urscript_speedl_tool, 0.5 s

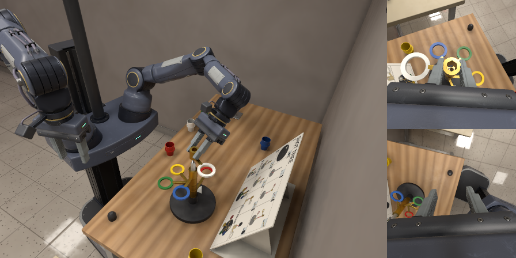R -297 456 470, 0 100 0, -98 0 21, 54. L 14 550 590, -56 74 -36, -55 0 83, 27. Base. Camera 816, 1 61 79, 100 -2 0

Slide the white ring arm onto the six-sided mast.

speedl(in_tool([0.000, 0.000, 0.000, 0.00, 0.00, 0.00]), a=5) # right
rq_move(130) # right
speedl(in_tool([-0.031, 0.004, 0.040, 0.02, -0.02, 0.01]), a=5) # left
rq_move(210) # left
set_base([0.000, 0.000, 0.000])
